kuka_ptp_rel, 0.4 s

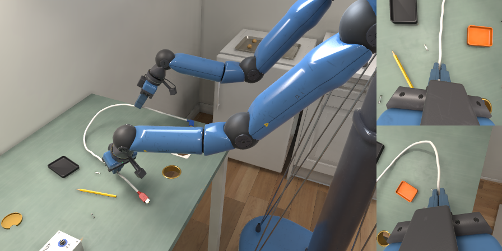R joints -7 28 75 0 -72 0, 711 -136 107, 51 6 -86, 12 -99 0, 6. L joints 3 33 54 23 -67 -49, 708 171 40, 38 -34 -86, -66 -75 1, 6. Torso joints 782. Base. Camera 342 918 772, 13 -81 -57, -99 -16 0

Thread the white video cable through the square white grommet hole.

R: PTP_REL {A1 -6.32, A2 -6.53, A3 19.49, A4 -4.49, A5 -1.90, A6 5.94}
R: GRIP(0.2)
L: PTP_REL {A1 3.01, A2 -6.99, A3 13.09, A4 5.28, A5 -5.56, A6 -5.59}
L: GRIP(0.0)
SET_base({forward -0.4, left 0.0, turn_left 0.02})
